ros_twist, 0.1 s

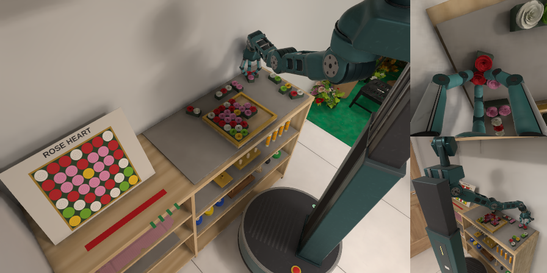R 483 -464 806, 0 0 -100, -40 92 0, 25, tips 0 -21 152, 18 10 152, -18 11 152. Base. Camera 129 765 1731, 29 -58 -76, -89 -45 0

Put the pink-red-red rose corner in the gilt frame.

twist: {linear: {x: 0.001, y: 0.001, z: 0.020}, angular: {x: 0.00, y: 0.00, z: 0.00}}
gripper: {position: 0.011}
thumb: {thumb_x: 0.000, thumb_y: 0.000, thumb_z: 0.000}
index: {index_x: 0.000, index_y: 0.000, index_z: 0.000}
middle: {middle_x: 0.000, middle_y: 0.000, middle_z: 0.000}
cmd_vel: {linear: {x: 0.000, y: 0.000}, angular: {z: 0.00}}
